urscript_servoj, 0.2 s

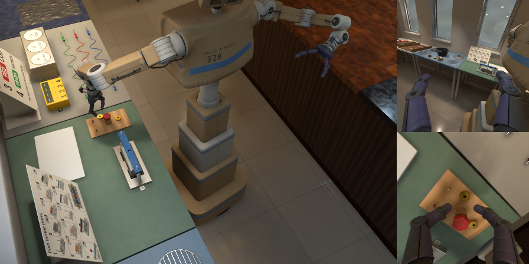R joints -43 61 -116 68 66 -13 -29, -287 -522 79, -1 0 -100, -50 87 1, 43, tips 0 -30 146, 0 30 147. L joints 16 63 8 95 -78 51 137, 345 301 450, 17 -98 -14, -96 -20 19, 126, tips 0 75 146, 0 -74 147. Torso joints 723. Base. Camera 1051 -882 1528, -49 38 -78, 59 81 3
servoj([-0.7508, 1.0718, -2.0266, 1.1874, 1.1477, -0.2212, -0.5001]) # right
rq_move(168) # right
set_thumb([0.000, -0.030, 0.146]) # right
set_index([0.000, 0.030, 0.147]) # right
servoj([0.2743, 1.1012, 0.1316, 1.6660, -1.3692, 0.8957, 2.3846]) # left
rq_move(0) # left
set_thumb([0.000, 0.075, 0.146]) # left
set_index([0.000, -0.074, 0.147]) # left
set_torso([0.723])
set_base([0.000, 0.000, 0.0000])

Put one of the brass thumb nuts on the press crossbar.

servoj([-0.7838, 0.9942, -1.9801, 1.0508, 1.1250, -0.2080, -0.4633]) # right
set_thumb([0.000, -0.030, 0.147]) # right
set_index([0.000, 0.029, 0.147]) # right
servoj([0.2743, 1.1006, 0.1345, 1.6681, -1.3688, 0.8939, 2.3882]) # left
set_base([0.000, 0.000, -0.0004])
